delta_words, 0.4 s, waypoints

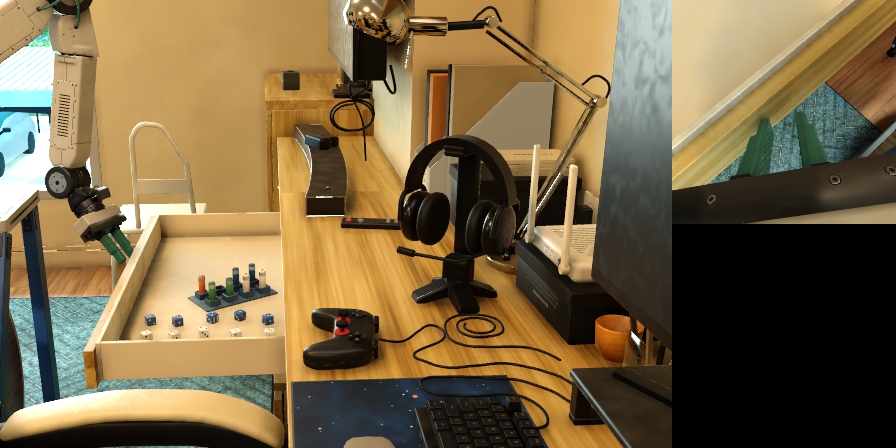R -486 620 1726, 62 72 -30, -44 0 -90, 26. Camera 651, 0 30 95, 100 0 0

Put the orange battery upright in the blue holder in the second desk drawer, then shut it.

R right 63 away 6 tipnear 1 tipright 1
